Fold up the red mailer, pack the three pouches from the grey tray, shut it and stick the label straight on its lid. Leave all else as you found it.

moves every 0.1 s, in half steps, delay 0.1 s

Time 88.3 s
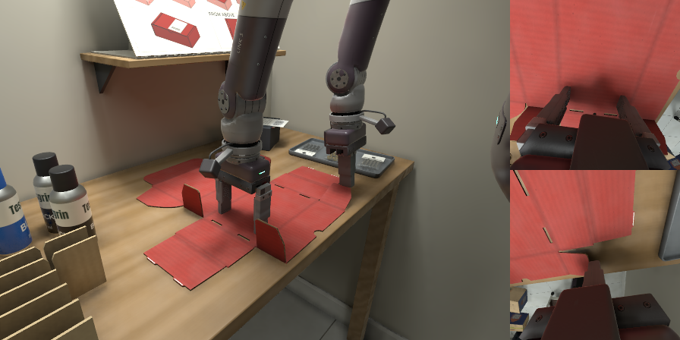C525 R553581411511599491564499577000e564460403 L497590382500600500574500432088e516472353

R468462464493500508500
R461476458491500510500
R459492451489500509500
R461506451489500509500
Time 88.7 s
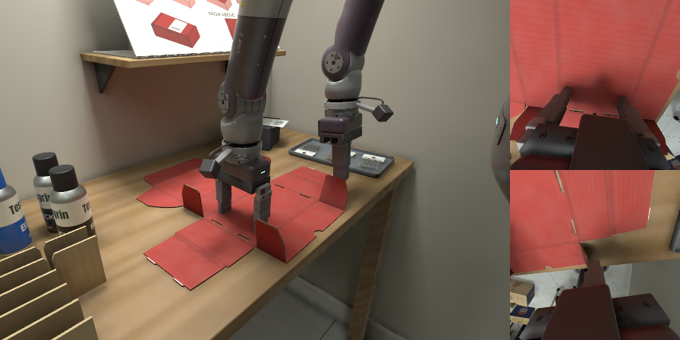C525 R545575402506599486564507577000e563454396 L497590382500600500574500432088e516471353

R464518455489500509500
R469528460491500508500
R475534468491500508500
R482534477
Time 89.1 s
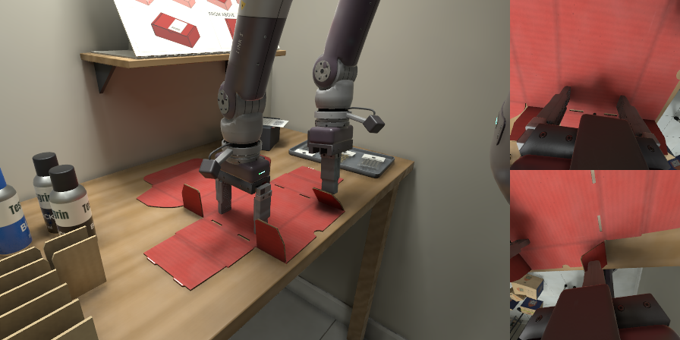C525 R539579394502598480563514576000e560458394 L497590382500600500574500432088e516471353

R489532484
R493526489509500492500
R496518492517500487500 L503506497
R497502497508500494500 L503490497
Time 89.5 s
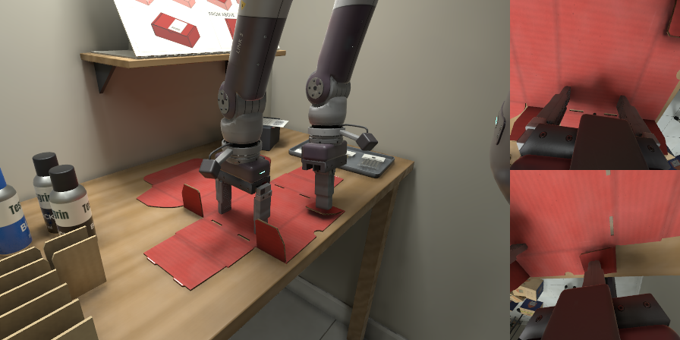C525 R537586391504598483563511576000e556464392 L497590382500600500574500432088e516471353

R500484500494500504500 L501470498504498499500
R504460501488500511500 L489450509517498493500
R506440502491500510500 L470442515531498489504
R502432501499500502500 L443442519530496491500
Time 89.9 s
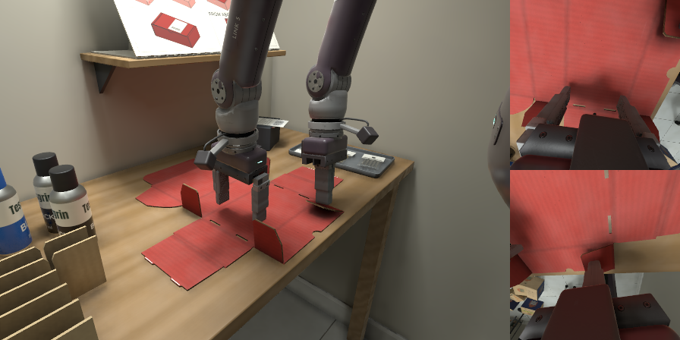C525 R537581391501598480563515576000e557461391 L495583383503600508574503433088e515466351

R498438493506494496500 L425448517517494493500
R485462461509468499500 L426458514491494501500
R473486430509438505500 L435470506470496509500
R467498415510410509500 L448482506468496513500
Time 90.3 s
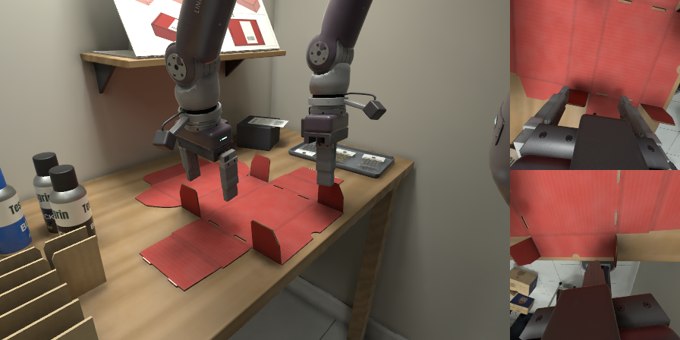C525 R534570386504599484550512586000e559451387 L480573387505599513577504436092e508462345

R467500413511394510500 L462492506480498510500
R467500413513390513500 L482498504
R465500415511390512500e480500420 L494498500e499512504
R464498417511396512500 Le502504501
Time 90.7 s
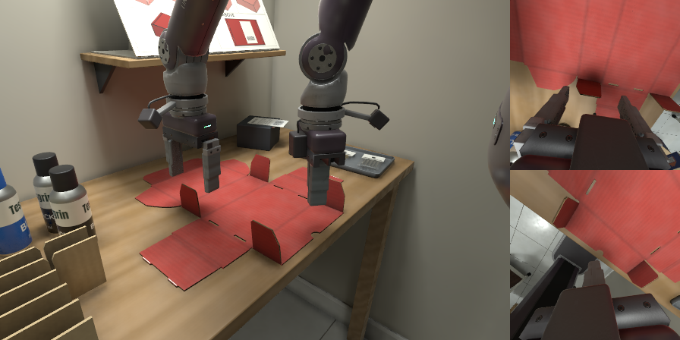C525 R527570368503600497476504597000e555450369 L473572388501600500577500436092e508468348

R466498419509408511500
R473500434506434508500
R482498452503460505500
R492500474501482503500
